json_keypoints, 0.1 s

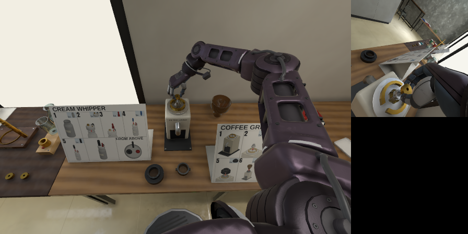R 559 -214 281, 0 0 -100, 9 100 0, 16, tips 12 25 104, 20 54 105, 5 52 105, -8 35 47, -18 35 43. Base. Head -22 51. Camera 122 -31 722, 58 -23 -78, -37 -93 0
{"arm": {"points": [558.9, -213.8, 401.3, 557.0, -232.0, 281.4, 560.2, -196.5, 281.2], "thumb": [12.4, 24.9, 104.1], "index": [19.7, 53.7, 105.0], "middle": [4.8, 52.5, 104.6], "ring": [-8.0, 35.4, 47.1], "little": [-18.2, 35.0, 42.6]}, "base": [0.0, 0.0, 0.000], "head": [-0.381, 0.894]}

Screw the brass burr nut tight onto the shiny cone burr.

{"arm": {"points": [559.0, -215.1, 398.4, 557.7, -226.0, 278.4, 559.5, -205.2, 278.3], "thumb": [14.2, 41.5, 98.6], "index": [18.1, 44.3, 102.2], "middle": [4.6, 45.0, 101.6], "ring": [-8.1, 35.1, 47.3], "little": [-17.7, 34.2, 43.2]}, "base": [-0.1, -0.1, 0.000]}
